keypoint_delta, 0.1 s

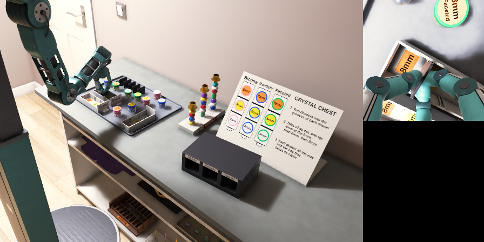R -362 829 1445, 8 98 16, 74 5 -67, 1, tips 0 -10 153, 7 4 152, -7 4 152. Base. Camera 1728, 2 57 82, 100 -3 0

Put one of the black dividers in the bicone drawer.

R500503500503500497497499503t500513493i486492491m512493492 B500500500
